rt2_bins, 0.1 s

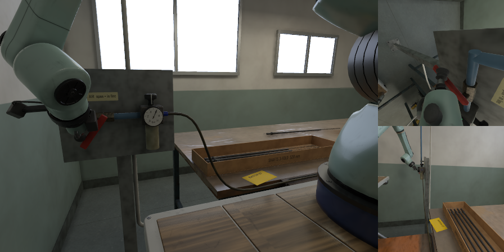R 651 348 251, 71 0 -71, 70 8 71, 40. Camera 138 249 381, 93 -31 -21, -31 -95 -1

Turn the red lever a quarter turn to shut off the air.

0 128 121 125 128 128 128 0
